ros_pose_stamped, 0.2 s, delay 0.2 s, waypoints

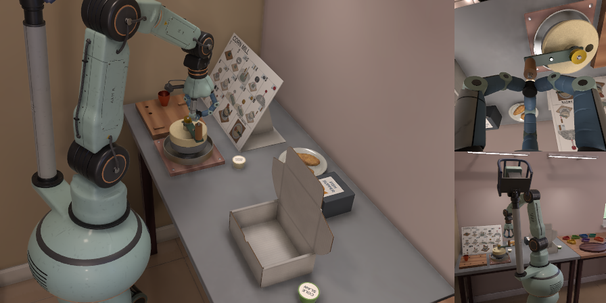R 367 63 220, 2 -1 -100, 86 51 1, 14, tips 0 -16 132, 13 7 131, -12 7 132. Base. Camera -474 -962 1082, 55 58 -60, 74 -67 3
pose: {position: {x: 0.3669, y: 0.0627, z: 0.2199}, orientation: {x: 0.493, y: 0.870, z: 0.000, w: 0.011}}
gripper: {position: 0.0141}
thumb: {thumb_x: 0.0000, thumb_y: -0.0163, thumb_z: 0.1316}
index: {index_x: 0.0135, index_y: 0.0074, index_z: 0.1315}
middle: {middle_x: -0.0118, middle_y: 0.0065, middle_z: 0.1317}
base: {forward: 0.0000, left: 0.0000, turn_left: 0.000}

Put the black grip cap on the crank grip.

pose: {position: {x: 0.3682, y: 0.0631, z: 0.1920}, orientation: {x: 0.490, y: 0.872, z: -0.001, w: 0.023}}
gripper: {position: 0.0000}
thumb: {thumb_x: 0.0000, thumb_y: -0.0109, thumb_z: 0.1283}
index: {index_x: 0.0064, index_y: 0.0034, index_z: 0.1274}
middle: {middle_x: -0.0046, middle_y: 0.0019, middle_z: 0.1267}
base: {forward: -0.0002, left: 0.0003, turn_left: 0.000}
